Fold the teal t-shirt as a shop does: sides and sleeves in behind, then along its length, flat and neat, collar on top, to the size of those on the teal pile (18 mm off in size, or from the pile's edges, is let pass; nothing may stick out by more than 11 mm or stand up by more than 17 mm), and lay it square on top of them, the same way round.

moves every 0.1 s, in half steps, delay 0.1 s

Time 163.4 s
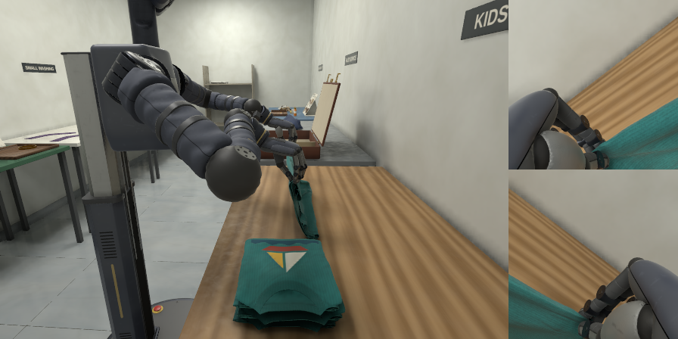C517 R532563443530595497595469491000t515538624i522551626m505552626r488547622l473549609e495535366 L541564545530595497405530509000t515463626i521448626m507449627r488453622l472451609e445520605

R533440496499500491500e516472500 L534440498498500489500
R533442496498500489500 L534440498498500489500
R535440495498500489500 L534438498498500489500
R536440497500500488500 L536438497500500488500
R537440496500500488500 L537438496500498488500
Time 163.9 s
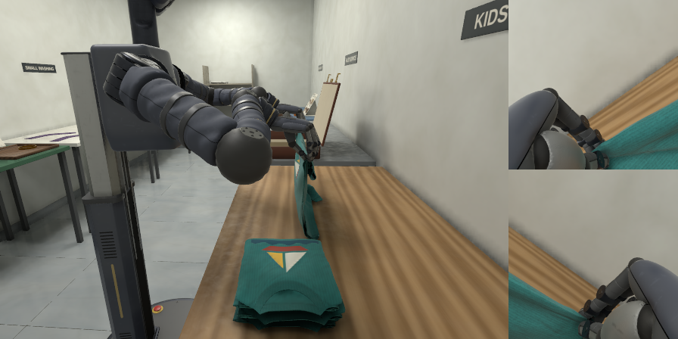C517 R541547442539592496592461492000t515538624i522551626m505552626r488547622l473549609e499528367 L550547544539592496408539509000t515463626i521448626m507449627r488453622l472451609e451518604

R539442495498500489500 L537440496498498489500
R542442493498500489500e512468500 L540444497498500489500
R544444495500500488500t505537480e510468497 L546444498500500488500
R548442494500500488500 L547442497500500488500
R551442495499500491500 L549440496498500489500
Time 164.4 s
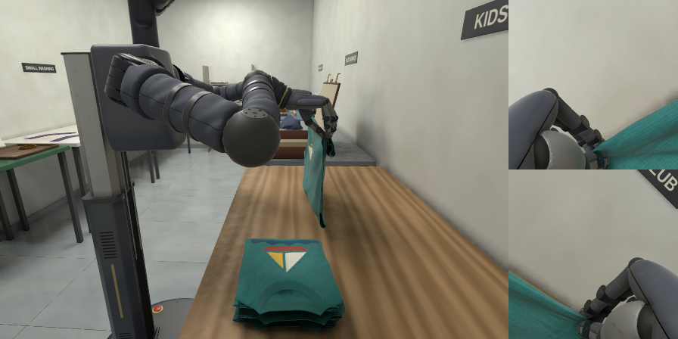C517 R553531441548588496587452492000t515538624i522551626m505552626r488547622l473549609e502521367 L562532543548588496413548508000t515463626i521448626m507449627r488453622l472451609e460518600

R553442496499500491500 L552440494498500489500e544486480
R555440495500500488500 L555440495500500488500
R557444494500500488500 L558444495500500488500
R557450494500500488500 L558450495499500491500
R560458494498500489500 L560456494499500491500
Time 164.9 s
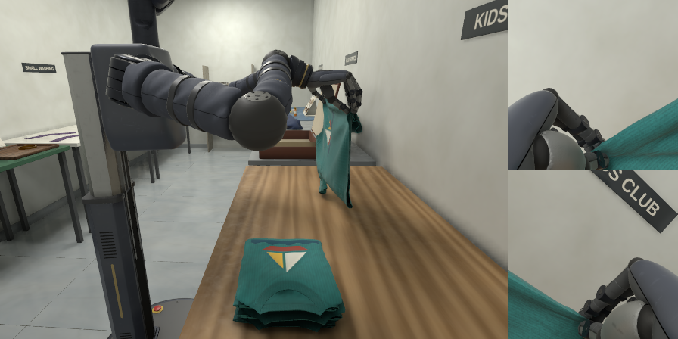C517 R566517440555584495583445492000t515538624i522551626m505552626r488547622l473549609e504516368 L575517542555583495417555508000t515463626i521448626m507449627r488453622l472451609e469515596

R560468494498500489500e508482505 L561466496500500488500
R560480494500500488500e506490506 L561480496500500488500
R559490492499500491500 L561488496498500489500
R560496494499500491500 L560494494499498491500
R561496493499500491500 L560496494499498491500
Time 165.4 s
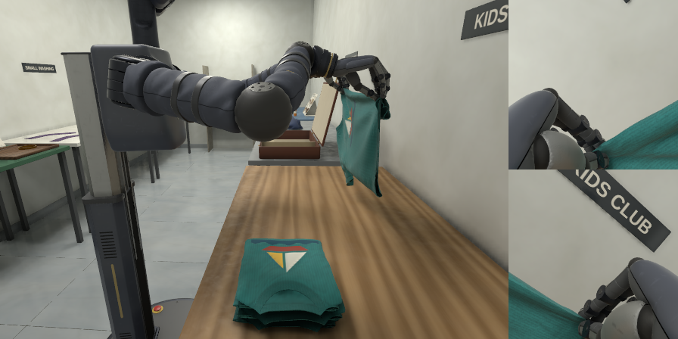C517 R584509438562578494578438493000t515538624i522551626m505552626r488547622l473549609e507513371 L594509541562578494422563507000t515463626i521447626m507448627r488453622l472451609e482515586

R560498494499500491500 L560498494499500491500
R559498492499500491500 L561498496499500491500
R558498495499500491500e508498514 L558498495499500491500e532494464
R557498494500500493500 L555498495499500491500e532490464
R554498493500500493500 L555498495500500493500
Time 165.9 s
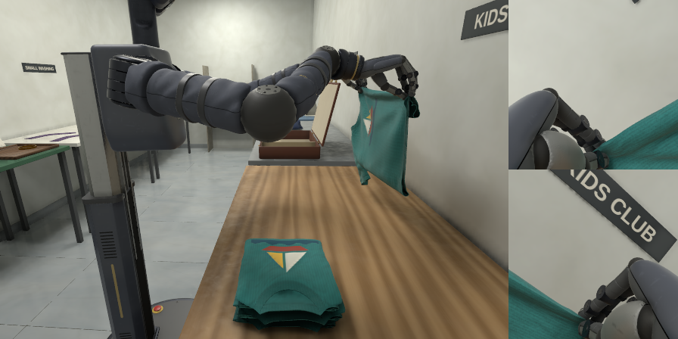C517 R599509437567574494573433493000t515539624i522551626m505552626r488547622l473549609e509514374 L609509539567574494427567507000t515463626i521447626m507448627r488453622l472451609e490515578

R552500497500500493500 L553498496500500493500
R551500495500500493500 L552498497500498493500
R549500496500500493500 L549498496499498494500
R544500495499500494500 L545498496499500494500
R540500497499500494500 L542500496499500494500
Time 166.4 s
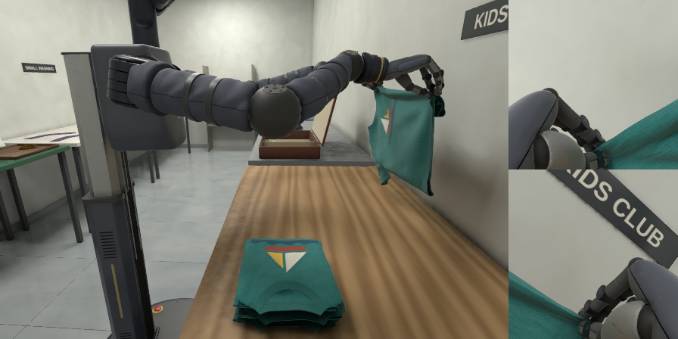C517 R615509435572569494569428493000t515539624i522551626m505552626r488547622l473549609e512514381 L624508538572569493431572506000t515463626i521447626m507448627r488453622l472451609e499511565

R537498496 L537498496500500496500
R531498497500500496500e507494515 L533500496500500496500
R519498496e504492507 L519498500
hold
R498498501
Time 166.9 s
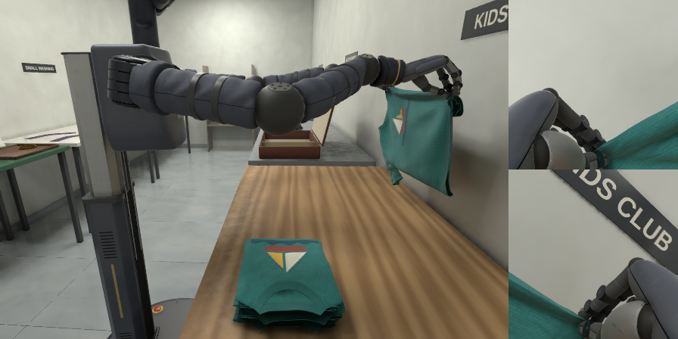C517 R623509434574567493567426494000t515539624i522551626m505552626r488547622l473549609e514513384 L633509537574567493433574506000t515463626i521447626m507448627r488453622l472451609e503507557

L498498501
hold
hold
hold
hold
